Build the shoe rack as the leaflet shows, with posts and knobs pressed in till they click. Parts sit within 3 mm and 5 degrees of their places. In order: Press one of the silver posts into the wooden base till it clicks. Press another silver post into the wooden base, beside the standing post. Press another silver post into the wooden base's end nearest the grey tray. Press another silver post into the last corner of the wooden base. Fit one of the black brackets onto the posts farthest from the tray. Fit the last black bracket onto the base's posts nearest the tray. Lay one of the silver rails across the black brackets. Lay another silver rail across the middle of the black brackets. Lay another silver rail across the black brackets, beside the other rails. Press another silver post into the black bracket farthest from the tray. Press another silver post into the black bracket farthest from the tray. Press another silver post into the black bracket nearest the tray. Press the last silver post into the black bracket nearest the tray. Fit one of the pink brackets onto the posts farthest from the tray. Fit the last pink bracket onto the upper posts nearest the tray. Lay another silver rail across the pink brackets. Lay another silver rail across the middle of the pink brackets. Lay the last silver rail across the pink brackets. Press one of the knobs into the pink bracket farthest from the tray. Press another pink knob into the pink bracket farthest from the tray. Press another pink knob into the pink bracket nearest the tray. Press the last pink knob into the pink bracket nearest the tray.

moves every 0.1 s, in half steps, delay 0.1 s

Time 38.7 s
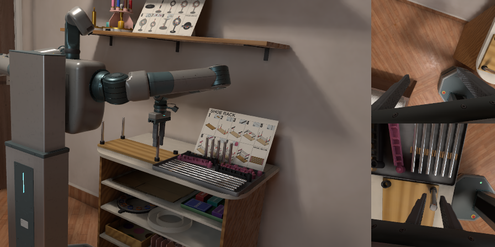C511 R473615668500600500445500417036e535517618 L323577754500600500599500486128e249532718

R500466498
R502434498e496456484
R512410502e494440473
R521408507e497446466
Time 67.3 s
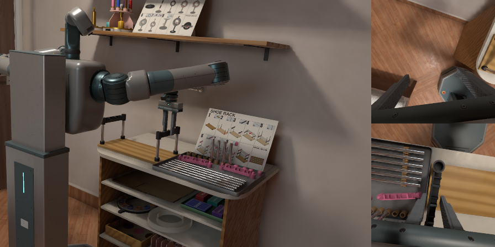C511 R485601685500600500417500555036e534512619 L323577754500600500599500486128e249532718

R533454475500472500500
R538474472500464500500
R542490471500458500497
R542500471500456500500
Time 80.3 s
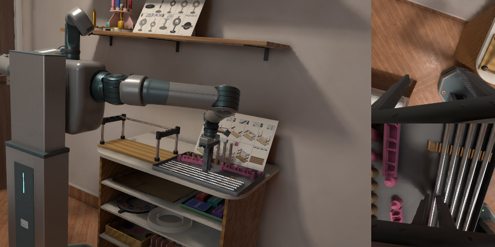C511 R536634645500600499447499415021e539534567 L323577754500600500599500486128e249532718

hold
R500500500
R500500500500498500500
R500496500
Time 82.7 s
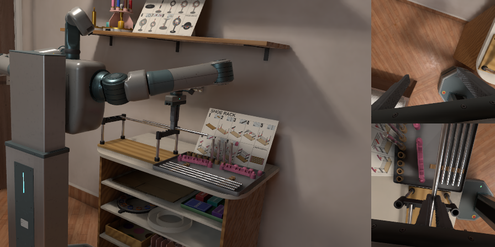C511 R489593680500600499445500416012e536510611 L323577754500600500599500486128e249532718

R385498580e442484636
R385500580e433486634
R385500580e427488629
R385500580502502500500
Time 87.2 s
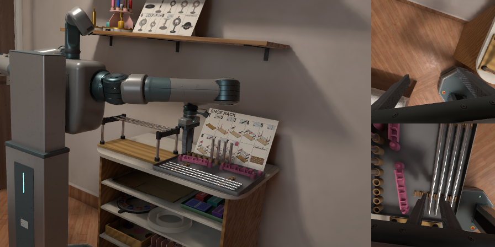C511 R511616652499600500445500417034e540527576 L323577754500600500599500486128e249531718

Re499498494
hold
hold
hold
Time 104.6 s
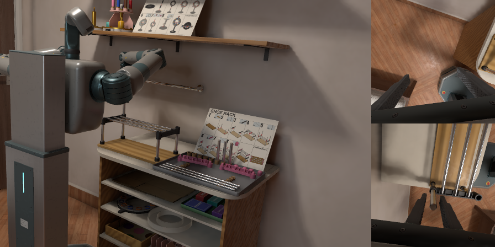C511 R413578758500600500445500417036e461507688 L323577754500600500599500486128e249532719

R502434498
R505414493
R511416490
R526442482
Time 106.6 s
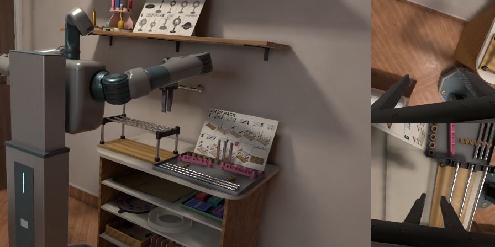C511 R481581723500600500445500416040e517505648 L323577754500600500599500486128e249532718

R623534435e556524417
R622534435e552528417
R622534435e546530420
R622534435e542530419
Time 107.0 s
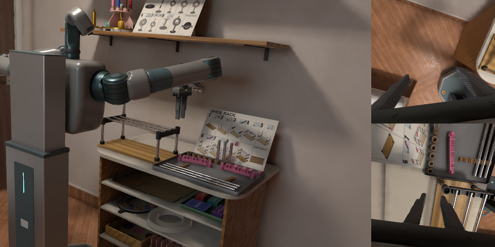C511 R501587713500600500445500416040e527509634 L323577754500600500599500486128e249532718

R622532435e537530424
R622532435e533528424
R621532433
R621534433
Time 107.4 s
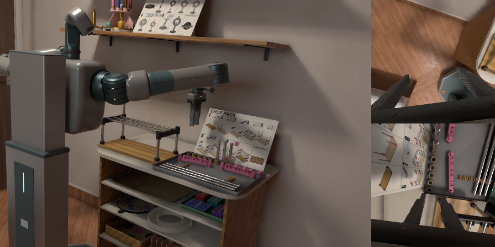C511 R521593703500600500445500416040e534514620 L323577754500600500599500486128e249532718

R622534435
R622532437
R616532438
R597526447e508516462
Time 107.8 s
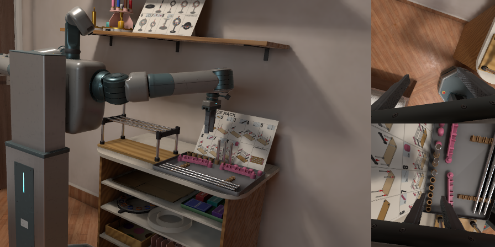C511 R541598692500600500445500416040e538519609 L323577754500600500599500486128e249531718

R575520458
R545510475
hold
hold
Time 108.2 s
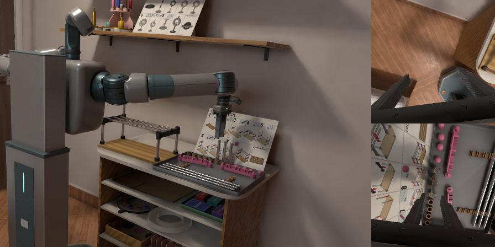C511 R553602686500600500445500416040e539522603 L323577754500600500599500486128e249532718

hold
hold
R500518498
R500536498
R499558496
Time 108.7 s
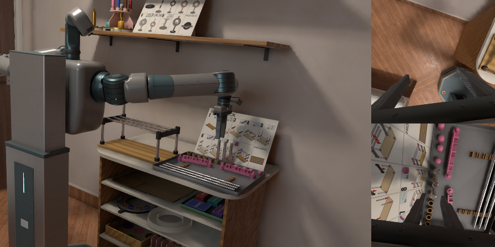C511 R554603686500600500445500417040e539522602 L323577754500600500599500486128e249532718

R499564496
R499560496
R500546498
R498526498
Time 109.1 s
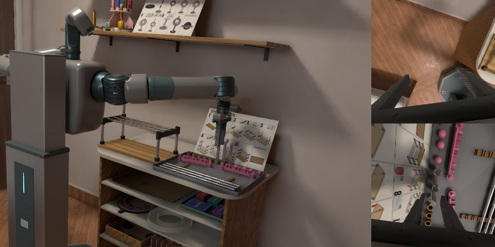C511 R554613685500600500445500417040e540526603 L323577754500600500599500486128e249532718

R498512498
hold
hold
R500498498500500500460
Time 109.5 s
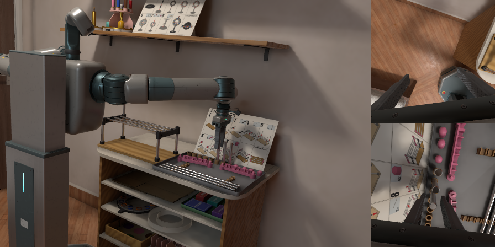C511 R554616685500600500445500417040e540528604 L323577754500600500599500486128e249532718

hold
hold
hold
R500492498
R498466498
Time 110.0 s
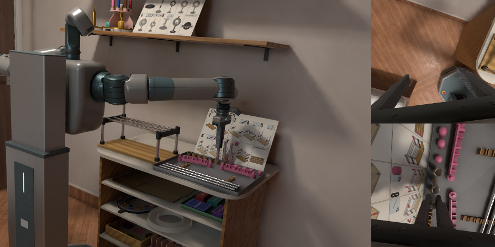C511 R554616685500600500445500417015e540528604 L323577754500600500599500486128e249532718

R492432499
R470406505
R443396511e494450503
R416402517e492448511
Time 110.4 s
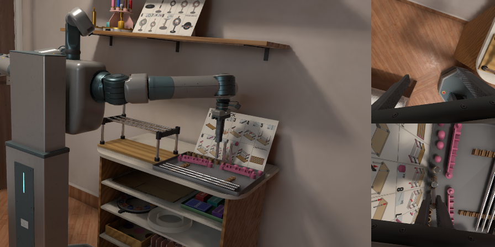C511 R551605686500600500445500417015e540525603 L323577754500600500599500486128e249532718

R398410522
R388420523
R384422524
R382424524
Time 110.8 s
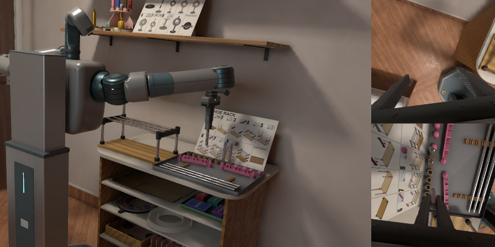C511 R535591690501600500445500417015e538516604 L323577754500600500599500486128e249532718

R382422522e482452539
R382422524e477448548
R382424522
R378434525
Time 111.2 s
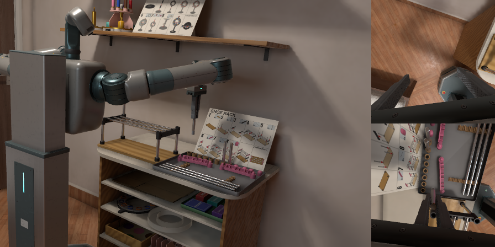C511 R516578694501600500445500417015e535509610 L323577754500600500599500486128e249532718

R374446525
R370466526e464462570
R366482527e461466575
R363492529
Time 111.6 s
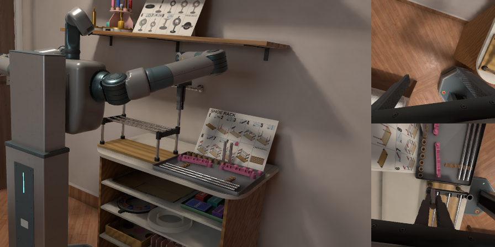C511 R495570699501600500445500417015e531501620 L323577754500600500599500486128e249532718

R363496529
R363498527
R363498527e441476588
R363498527
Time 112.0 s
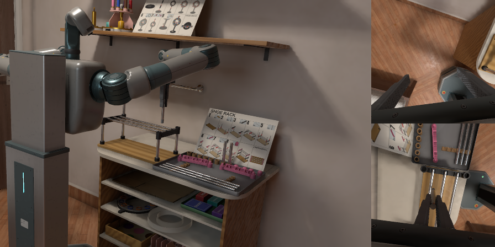C511 R472570704501600499445500417015e523497634 L323577754500600500599500486128e249532718

R363498527
R363498527
R363498527
R363498527e410482585
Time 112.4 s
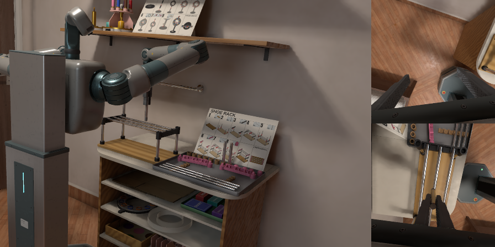C511 R449570710501600499445500417015e511493649 L323577754500600500599500486128e249532718

R363498527
R363498529
R363498527
R363498529
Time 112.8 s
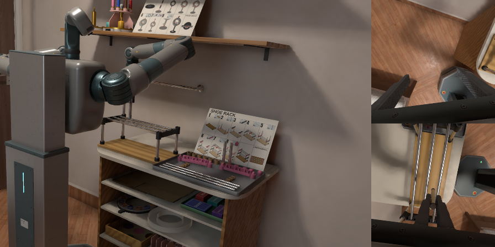C511 R426570715501600499445500417015e496490663 L323577754500600500599500486128e249532718

R363498527
R365498527e384496560
R370498526
R390498521
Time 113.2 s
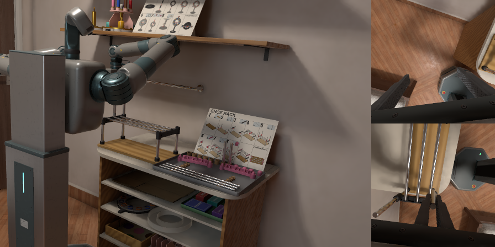C511 R404570720500600499445499417015e477489675 L323577754500600500599500486128e249532719

R415498515
R451498508
R476498502
R494498499
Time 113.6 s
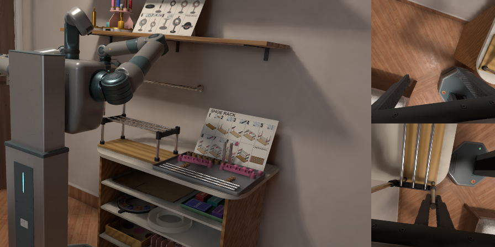C511 R390570723500600499445500417015e463489680 L323578754500600500599500486128e249531719

hold
hold
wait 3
R503498495
hold
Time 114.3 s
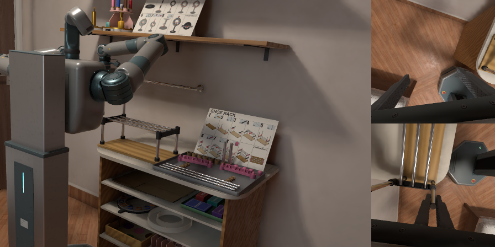C511 R390570723500600499445500417015e463489681 L323577754500600500599500486128e249531719

hold
hold
hold
R501514496
R501530496
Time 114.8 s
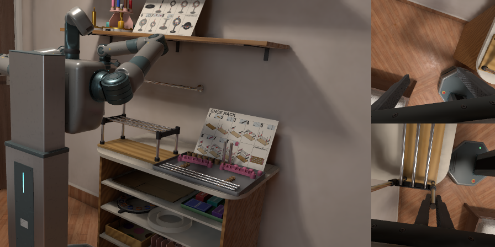C511 R390570723500600499445500417015e463489680 L323577754500600500599500486128e249531719

R501544496
R502546498
R500548498
R501544496
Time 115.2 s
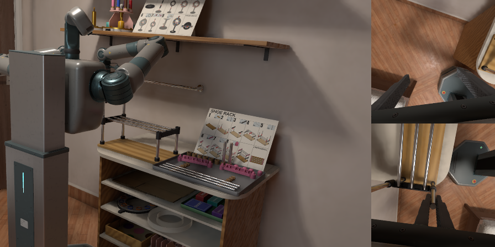C511 R390576723500600499445500417015e463492682 L323577754500600500599500486128e249531719

R501534496
hold
R502518498
R502502498
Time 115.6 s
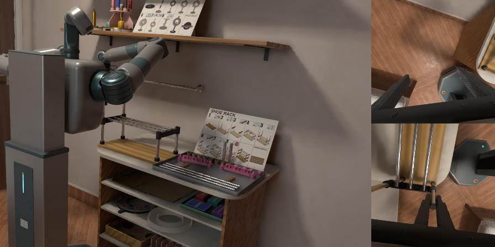C511 R390578723500600500445500417015e463494683 L323577754500600500599500486128e249531719

R501490496
R501482496
hold
R501484496
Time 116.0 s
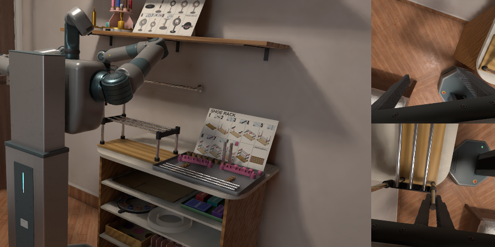C511 R390578723500600499445500416015e463493682 L323578755500600500599500486128e249532719

hold
hold
hold
hold
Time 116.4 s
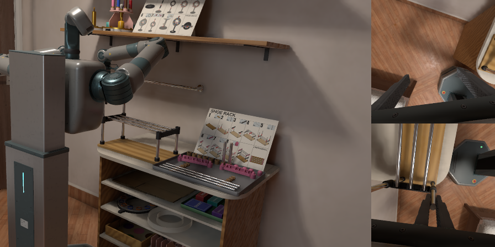C511 R390576723500600499445499417015e463493682 L323577754500600500599500486128e249531719

R501506496
R501514496502500500521
R501516496
hold
hold
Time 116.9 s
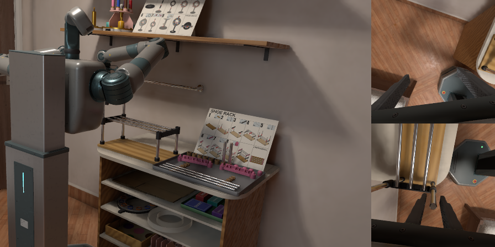C511 R390578723500600500445500416036e464493682 L323577754500600500599500486128e249531719

R502494498
R502464498
R502432498
R510414497
